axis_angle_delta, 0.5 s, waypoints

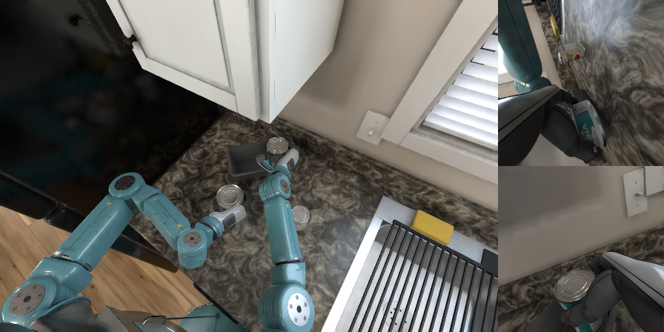R 767 103 92, 43 75 -50, 87 -50 0, 68, tips 15 6 124, 21 89 126, 4 90 125. L 522 124 95, 56 65 -52, -74 67 5, 77, tips 15 -1 125, 22 -93 126, 5 -93 125. Camera 345 -144 755, 39 37 -84, 58 -81 -8

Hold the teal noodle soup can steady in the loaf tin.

right position: 0.0 0.0 0.0; gripper: 5.3; thumb: 0.1 1.9 -0.1; index: -0.1 -1.0 0.0; middle: 0.0 -0.7 0.0
left position: 4.3 6.7 4.1; rotation: -0.08 0.32 0.94 19.4; gripper: 6.2; thumb: 0.2 -2.8 -0.1; index: -0.1 1.8 0.0; middle: 0.0 0.9 0.0
